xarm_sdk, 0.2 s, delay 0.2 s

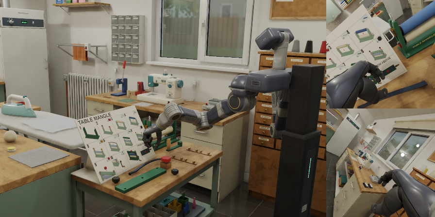R 461 -421 280, 55 -20 -81, 76 -28 59, 56, tips 15 11 125, 23 82 126, 7 82 125, -10 40 66, -22 39 60. L 402 478 94, 6 -4 -100, -95 -32 -4, 23, tips 15 -28 124, 24 -66 125, 6 -66 125, -10 -40 66, -22 -39 60. Base. Camera -821 1450 644, 74 -63 -22, -64 -77 3
right.set_servo_cartesian([461.1, -421.1, 279.9, 144.2, 0.0, 69.8])
right.set_gripper_position(498)
right.move_thumb(14.8, 11.1, 124.6)
right.move_index(23.4, 82.3, 125.6)
right.move_middle(6.7, 82.4, 125.2)
right.move_ring(-9.9, 39.7, 65.6)
right.move_little(-21.5, 39.2, 59.7)
left.set_servo_cartesian([402.3, 477.7, 93.9, -177.6, -3.1, -71.4])
left.set_gripper_position(204)
left.move_thumb(15.4, -27.9, 124.1)
left.move_index(23.7, -66.1, 125.4)
left.move_middle(6.3, -65.8, 125.2)
left.move_ring(-9.8, -39.9, 65.9)
left.move_little(-21.6, -38.8, 59.7)
base.move(0.0, 0.0, 0.0)

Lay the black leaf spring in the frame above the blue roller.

right.set_servo_cartesian([460.8, -420.5, 279.9, 144.2, 0.0, 69.8])
right.move_thumb(14.8, 11.2, 124.6)
right.move_index(23.4, 82.4, 125.7)
right.move_ring(-9.9, 39.6, 65.5)
right.move_little(-20.8, 39.1, 59.3)
left.set_servo_cartesian([381.1, 509.9, 80.7, -180.1, -0.3, -78.7])
left.move_thumb(15.7, -27.3, 124.5)
left.move_index(23.7, -66.9, 125.4)
left.move_middle(6.4, -66.4, 125.4)
left.move_ring(-9.9, -39.8, 65.9)
left.move_little(-21.2, -38.9, 59.2)
